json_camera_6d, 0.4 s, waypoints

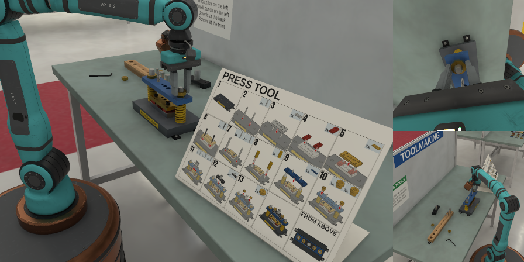R -48 -125 1086, -2 88 48, -83 25 -50, 32. Base. Camera 1418, 3 -88 -48
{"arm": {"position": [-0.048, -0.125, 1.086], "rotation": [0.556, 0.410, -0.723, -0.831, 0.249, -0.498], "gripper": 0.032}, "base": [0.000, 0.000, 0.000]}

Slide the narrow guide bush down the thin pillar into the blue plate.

{"arm": {"position": [-0.048, -0.122, 1.088], "rotation": [0.556, 0.422, -0.716, -0.831, 0.254, -0.495], "gripper": 0.023}, "base": [0.000, 0.000, 0.001]}
